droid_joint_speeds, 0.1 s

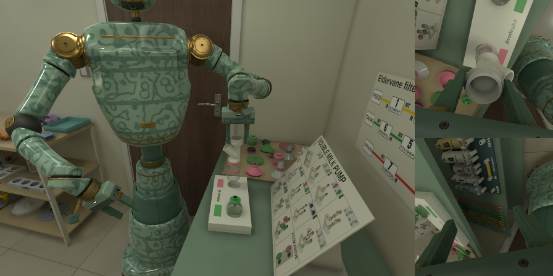R joints 31 34 -57 85 99 -65 67, 400 -93 875, -1 65 -76, -42 -69 -59, 80. L joints 27 58 -31 127 118 -139 -97, 329 308 1048, -4 4 -100, -34 -94 -2, 51. Torso joints 464. Base. Camera 976 12 1366, -88 25 -40, 27 96 0

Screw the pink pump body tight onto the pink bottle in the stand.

[-0.14, -0.51, 0.26, -0.42, 0.73, 0.28, 0.04, 0.27, 0.71, 0.00, -0.59, -0.15, 0.20, 0.14, 2.03, 0.63, 0.001, 0.000, 0.000, 0.00]
